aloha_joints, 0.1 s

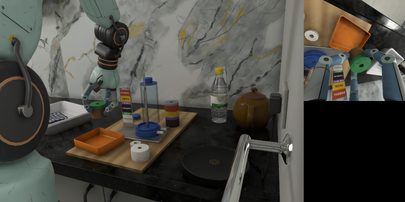R joints 5 17 116 33 37 -93, 453 36 140, 16 30 -94, 46 82 34, 48, tips 0 -23 147, 32 18 147, -33 17 147. Torso joints 286. Base. Camera -265 -252 369, 95 16 -28, 14 -99 -7
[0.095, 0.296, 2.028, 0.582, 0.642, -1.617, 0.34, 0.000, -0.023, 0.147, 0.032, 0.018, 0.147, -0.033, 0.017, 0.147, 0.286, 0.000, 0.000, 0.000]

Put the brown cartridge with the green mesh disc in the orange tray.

[0.071, 0.351, 2.071, 0.666, 0.548, -1.681, 0.23, 0.000, -0.023, 0.147, 0.022, 0.016, 0.145, -0.023, 0.015, 0.145, 0.286, 0.000, 0.000, 0.000]
